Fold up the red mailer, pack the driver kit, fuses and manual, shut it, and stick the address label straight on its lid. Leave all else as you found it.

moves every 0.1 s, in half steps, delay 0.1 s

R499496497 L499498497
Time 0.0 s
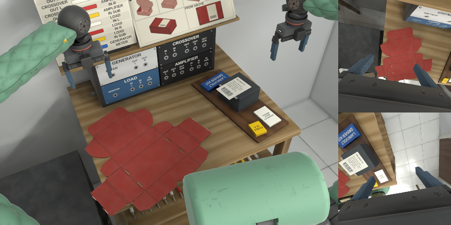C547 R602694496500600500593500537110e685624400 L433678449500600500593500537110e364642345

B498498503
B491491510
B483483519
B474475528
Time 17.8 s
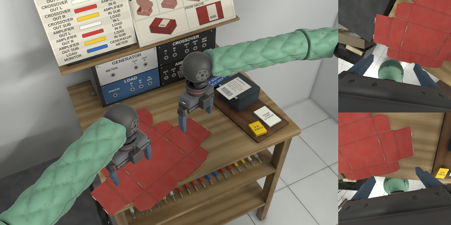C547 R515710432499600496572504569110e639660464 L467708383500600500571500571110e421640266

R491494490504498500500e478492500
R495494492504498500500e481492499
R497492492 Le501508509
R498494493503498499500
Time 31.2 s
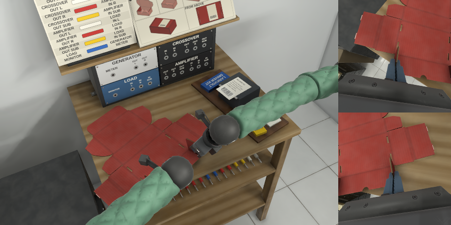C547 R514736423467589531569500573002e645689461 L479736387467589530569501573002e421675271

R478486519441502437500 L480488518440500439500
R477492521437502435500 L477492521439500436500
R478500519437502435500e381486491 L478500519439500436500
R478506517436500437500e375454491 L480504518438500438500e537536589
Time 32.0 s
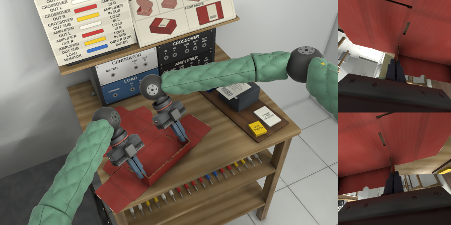C547 R505734431549574454569500573002e605675458 L471735395549573453569500572002e430677296

R498504499497500497500e471488493 L502500501497500497500e513488528
R502500494507500509500e492482499 L504496495507500509500e501476509
R511496487529500530500 L511492487529500530500
R519494479553500552500e588450523 L519488479552500554500
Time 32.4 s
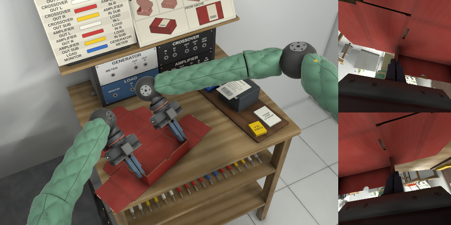C547 R505734432553569450569500572002e601670457 L470735396552569449569500572002e431672299

R525496473567500566500 L525490473566500568500
R525502473564500563524e605490517 L524496475564502563524e472464427
R515504482542500542500 L516500485543502540500
R505506493515500516500 L507502494518500515500
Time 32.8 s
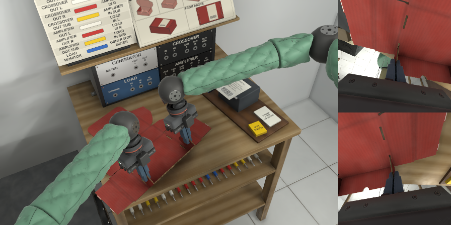C547 R509733428515598486569499572002e623661463 L475733391515598485569501572002e424659282

hold
R499492497500500500514 L498494499500500500514
R500456496 L499456497
R495422502502500501540 L495422502500500500540
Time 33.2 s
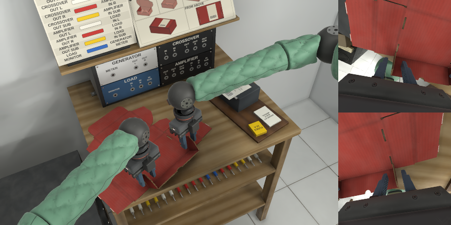C547 R509734428508599493569500572040e627661463 L475734391508599492569500572040e423658280

R468440533505500504540e471482497 L465442530505500504540e507478520
R438488566507500509539e453498495 L433490558508500507539e511498534
R425524585509500510500e448512495 L415524572509500510500e511518534
R427534585509500510500 L415536572510500508500e511528534
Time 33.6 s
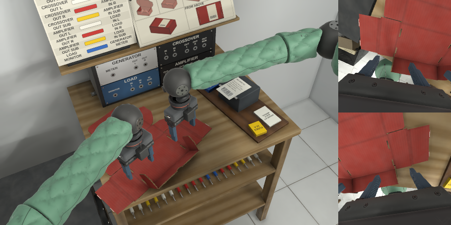C547 R503724434504600496569500572080e623657463 L468724397505600495569500572080e424653282

R435548580505500508500 L419550561509500504500e511540534
R446560574499500508500 L425560551508500501500e509546533
R461560558 L441560537505500498500e511550528
R474546541499500504500 L458546527505500498500
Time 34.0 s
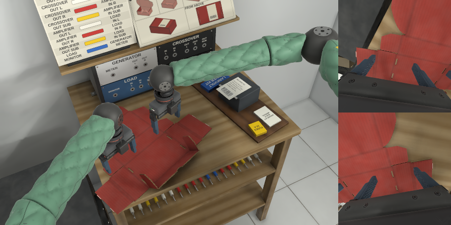C547 R489735451499600498569502572100e615662461 L450735411502600501569498572101e425659287

R483524521 L476524512
R495506507 L493508502
hold
hold
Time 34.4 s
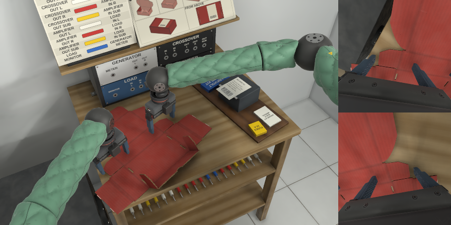C547 R485741457498600497569504572100e612666461 L444742415504600503569496572101e426664289

R499512497 L503510499
R495524496500498500500 L504522500500498500500
R495520496 L506522500
R496508494 L506512502
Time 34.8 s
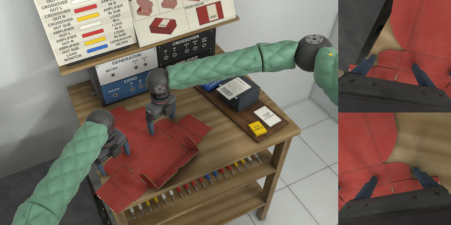C547 R484744457498600497569504573100e611668460 L445744415503600503568496573101e426665289

R493504491 L509506505
R490502488 L512504509
R492496488497500503500 L512498509
R495488492495500507500 L509490505507500494500
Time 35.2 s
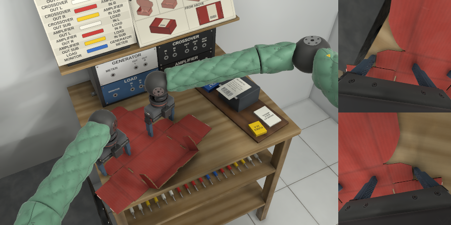C547 R483745456498600498569503573101e609668460 L446745415502600502568497573101e427666291

R498474495485500516500 L506476502516500485500e493516480
R497460492476498523500 L506462500524500477500e487522461
R494456487483498517500 L511454504517500483500e493512478
R492464486496500505500 L513464505507500494500
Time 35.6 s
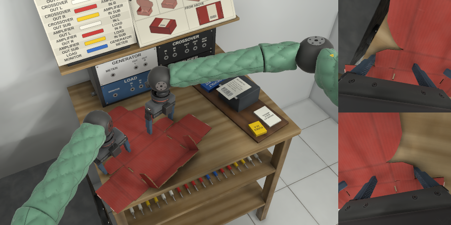C547 R483741456490599489568515572101e615669461 L446741416510599510567485572102e425667285

R503512499510500491500e468500494 L500512496490502509500
R513552511517500483500e456506492 L487552484483502517500
R508548507511500487500e462514492 L493546491487500512500
R496510494501500498500e481512495 L505512504499498502500
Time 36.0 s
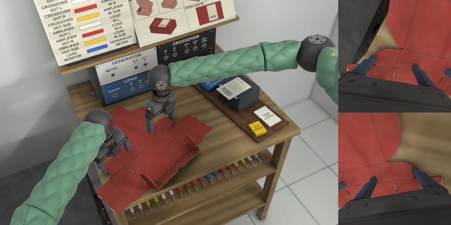C547 R484743456494600494568509573100e612668461 L445743415506600506568492572101e426665288

R494482489486500514500e506520500 L510484508516500487500
R492464488475500527500e533530504 L510464506527502474500
R495448492467500535500e547536505 L507450505534500466500
R492442486465500536500 L512442509537500465500
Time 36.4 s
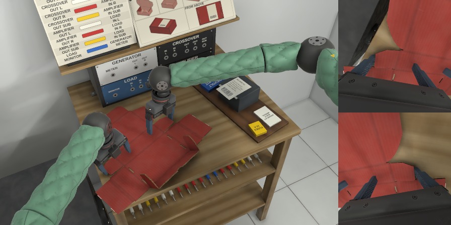C547 R483741456488598487568518571101e616670461 L446742416513598513567482572101e424667284

R484448479472500528500 L520446514530500473500
R478456474480500518474 L524452522520500482474
R476472474490498509500 L523472524511500489500
R481490478497500503460 L520492520504500495460
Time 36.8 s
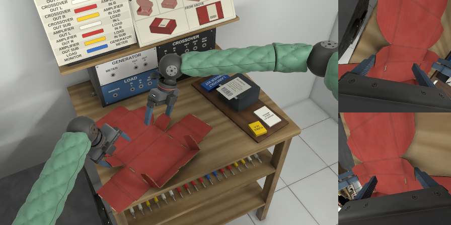C547 R480731452469589468561545565100e624675462 L449731419530590532561456566101e422673275

R481504478499500502467 L521506519503500499460
R483514478499500502464 L521514517502500501460
R484526479e468514494 L520526516500500500466
R486534482500500500493e466516493 L517534513500500500482
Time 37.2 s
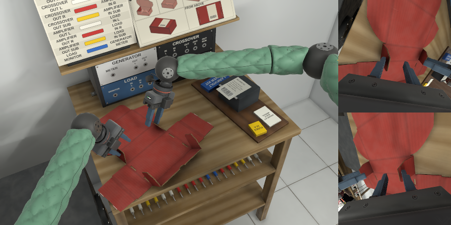C547 R476732448468588466560547564027e620676461 L453732424532588534560453565038e423675279

R489536485e469524492 L514536509
R490534488 L510534506
R494526493 L507536503
R497514497501500498507 L503530499498502499505
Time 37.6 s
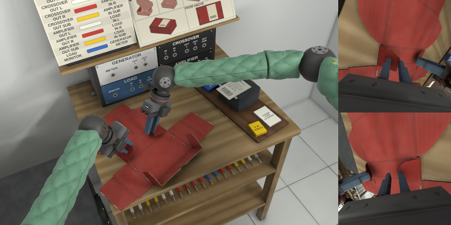C547 R473739445468588466560547564020e617679460 L456738427532588535560453564022e425678282

R501490498494496493500 L499496497494504493500
R506476502488490487500 L494472493485510488500e511498532
R513466511486486475500 L486462486475514486500e514486546
R521462519488484463505 L481462478464516486505e520480559
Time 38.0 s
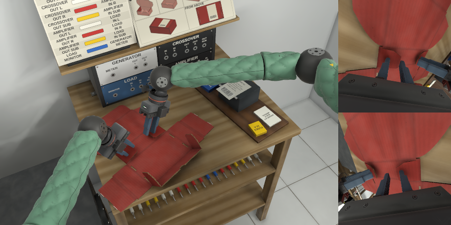C547 R473739445473588461561547564027e614679460 L456739426537588528560454565027e426679285

R524470520494484453500 L480470473454516491500e530476584
R523484519501486447500 L480482475447514499500e541476601
R517500522504494439500 L477502481440506501500e552482610
R514518525506502440494 L476520484439498502494
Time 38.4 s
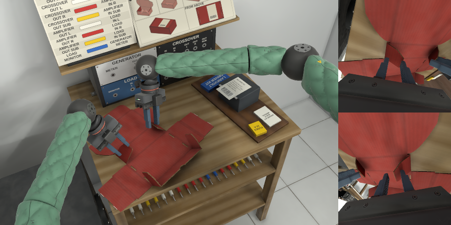C547 R477734450506589456566530569032e600672457 L452734422545589496565470570032e430673297

R513528522506498451500 L478528485451502505500
R513522518506490462468 L482522485464510505468
R510510508504490478500 L490510488480510503500
hold
